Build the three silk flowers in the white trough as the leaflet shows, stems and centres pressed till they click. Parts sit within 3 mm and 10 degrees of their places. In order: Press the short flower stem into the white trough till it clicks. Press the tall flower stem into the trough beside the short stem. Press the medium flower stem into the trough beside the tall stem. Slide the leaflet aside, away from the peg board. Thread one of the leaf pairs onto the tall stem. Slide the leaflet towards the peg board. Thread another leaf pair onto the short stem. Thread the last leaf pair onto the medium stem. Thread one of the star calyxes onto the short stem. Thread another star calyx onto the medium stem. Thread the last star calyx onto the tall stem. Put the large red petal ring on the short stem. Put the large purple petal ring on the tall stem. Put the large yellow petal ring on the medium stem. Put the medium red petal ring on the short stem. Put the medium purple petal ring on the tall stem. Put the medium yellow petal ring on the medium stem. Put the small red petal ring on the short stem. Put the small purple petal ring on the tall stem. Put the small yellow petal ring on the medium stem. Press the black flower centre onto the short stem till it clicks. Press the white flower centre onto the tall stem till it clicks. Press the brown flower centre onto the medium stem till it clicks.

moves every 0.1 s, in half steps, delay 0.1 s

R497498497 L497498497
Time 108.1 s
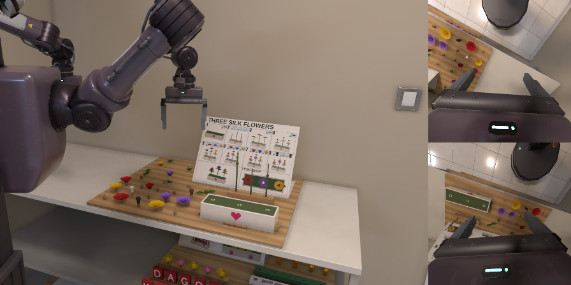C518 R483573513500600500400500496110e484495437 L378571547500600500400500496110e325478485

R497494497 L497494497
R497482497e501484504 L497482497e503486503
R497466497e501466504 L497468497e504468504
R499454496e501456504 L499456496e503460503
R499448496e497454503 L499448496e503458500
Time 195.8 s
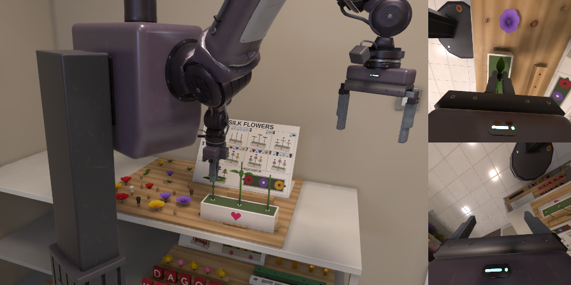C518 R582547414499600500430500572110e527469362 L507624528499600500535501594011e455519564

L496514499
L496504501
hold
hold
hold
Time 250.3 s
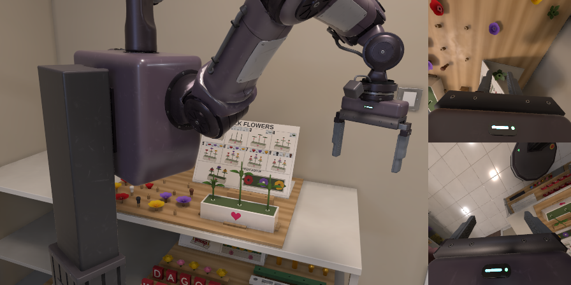C518 R582562414500600500430500572110e527484362 L481615614517598497525499597033e414526568

L548466410498522501500
L558476409500522500500
L562482408500522500500e528484502
L563486407498520501500
L563488407498520501500
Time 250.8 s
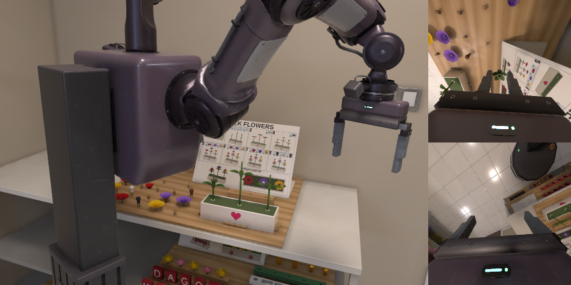C518 R582562414500600500430500572110e527484363 L496607590515599494545499589033e418522568

L563490407498520501500
L564490409499520498500
L564490409499520498500e564490497
L564490409500520500500e571486493
L565488411500520500500e574490490
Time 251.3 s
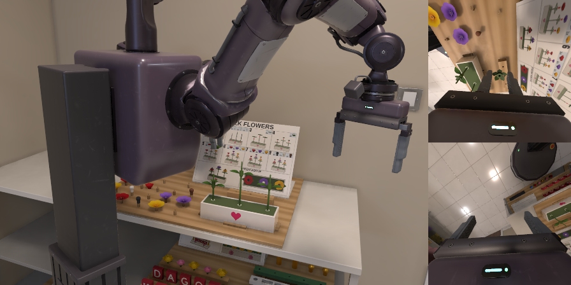C518 R582562414500600500430500572110e526484362 L516604562513599490563499578033e434520568

L562490410500520500500e575490485
L562490410500520500500
L563488412499520498500
L563488412497520499500
L561488412498520501500
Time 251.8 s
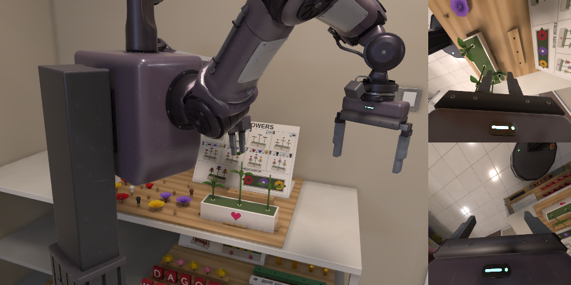C518 R582562414500600500430500572110e526484362 L535602536511599487577500564033e456518562

L559490413500518500500e582492454
L557492420499518498500e573492452
L549494428499516498500e565496453
L539498442499514498500
L530502455500510500500
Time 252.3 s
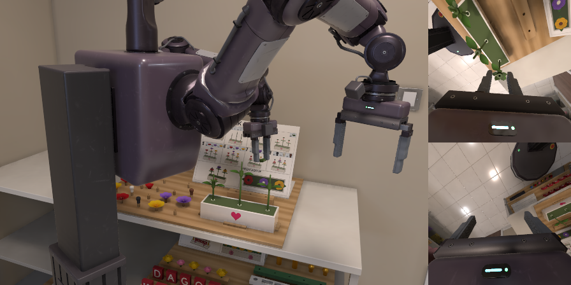C518 R582562414499600500430500572110e526484362 L549600516509599486585500552033e475516550

L520504469500506500500
L511506480499504498500
L503506491
L499504498
hold
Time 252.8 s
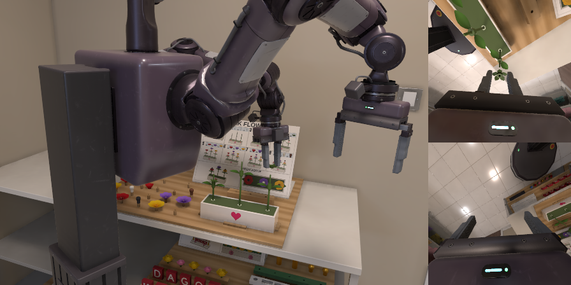C518 R582562414499600500430500572110e526484362 L554602510508599485588500548033e479518546

hold
hold
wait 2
L495498504
hold
hold
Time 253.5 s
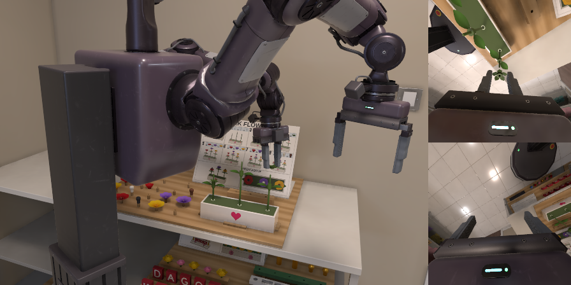C518 R582562414499600500430500572110e526484362 L554602511508599485588500548033e479518546

hold
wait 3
L494514500
L494526500
L496526499
L496520501
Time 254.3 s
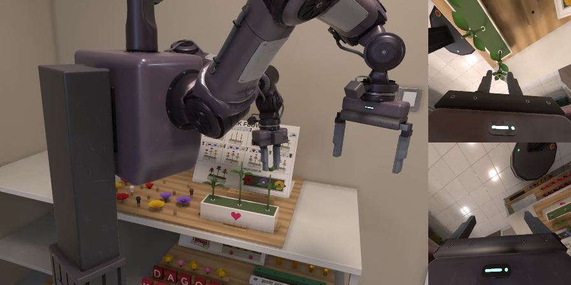C518 R582562414500600500430500572110e526484362 L553606511508599485588500548033e479520546

L496514501
L496510499
hold
hold
hold
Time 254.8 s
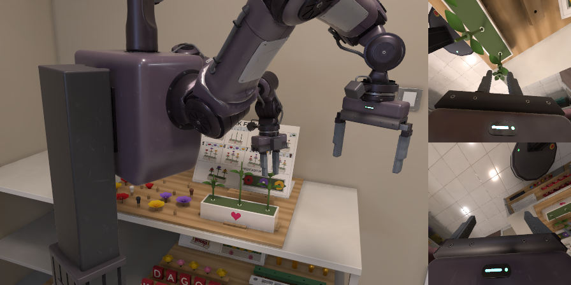C518 R582562414499600500430500572110e526484362 L553609511508599485588500548033e480522547

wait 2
L498514501
L498528501
L497530499
L497526499500500500513
L496516499
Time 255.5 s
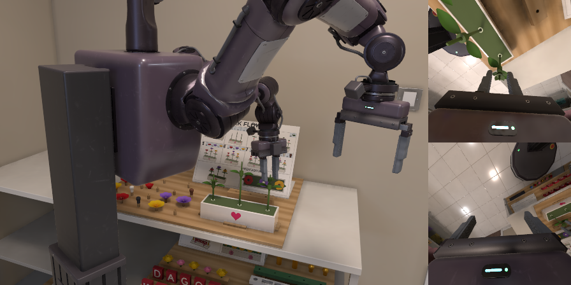C518 R582562414499600500430500572110e526484362 L553616511508599485588500548033e481525546

hold
hold
hold
hold
L498496501
L498492501
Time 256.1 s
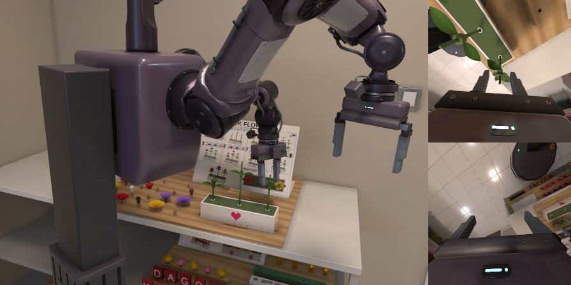C518 R582562414499600500430500572110e526484362 L553616511508599485588500548046e481525546

L496482499
L494472502
L492464507502502499500
L488460514502502499504e489470504
L479456527503502501500
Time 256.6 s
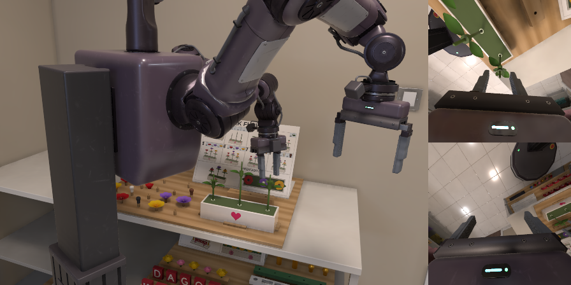C518 R582562414499600500430500572110e526484362 L552608512508599486588499547046e478520547

L469454541503504501500
L460458554504506501500
L449464566505508503500
L444466576506508505500e455454516
L441468581508508504500e448450514
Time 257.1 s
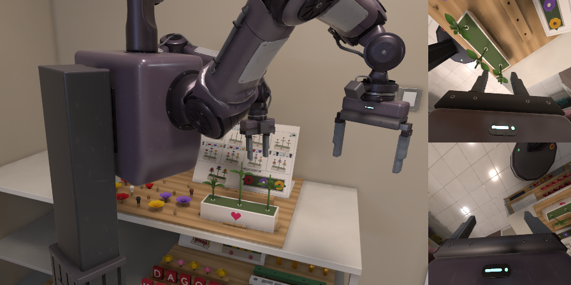C518 R582562414499600500430500572110e526484362 L541598529505599490591499542050e466511554

L439466581507508502500e446464516
L438468584508508504500
L439468586508508504500e449468510
L439468586508508504500e450462501
L440468583507510502500e452468500
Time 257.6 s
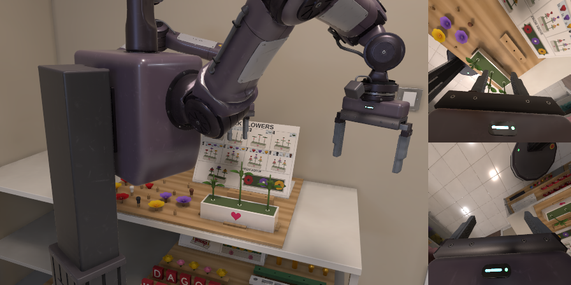C518 R582562414499600500430500572110e526484362 L523588555502600497594499533050e450501557

L438472584509510503500
L437478586509508503500
L437484588508508504500
L437494588508508504500
L439504586509508503500e470500505
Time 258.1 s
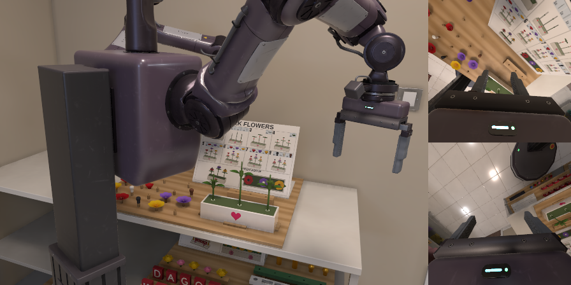C518 R582562414499600500430500572110e526484362 L508584577499600504597500526050e437498559

L440516583509510501500e469510509
L442526583509510501500
L443540580509508501500
L446548577511510501500e472534517
L448554575511510501500e473546521
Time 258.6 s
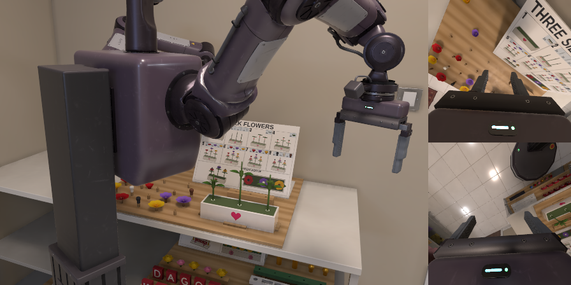C518 R582562414500600500430500572110e526484362 L491594602499599513599499516050e427503563

L449558572508508500500e474556523
L450562570508508500500e475560520
L450564568508508500500e478556515
L452564567509508501500e483554512
L454564569511508501500e486558510
